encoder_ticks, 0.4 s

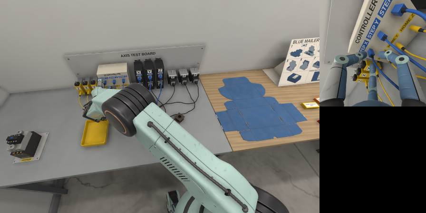R joints -45 60 73 -117 50 -41, 651 447 972, 96 2 -29, -29 1 -96, 31, tips 0 -24 147, 20 12 147, -20 12 147. Torso joints 299. Base. Head -8 54. Camera 43 200 1542, 58 -8 -81, -14 -99 0
1532,2733,2878,720,2622,1581,31,0,-24,147,20,12,147,-20,12,147,299,0,0,2048,1957,2661

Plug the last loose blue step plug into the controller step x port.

1492,2678,2960,739,2660,1596,31,0,-24,147,21,12,147,-20,12,147,299,0,0,2048,1956,2661
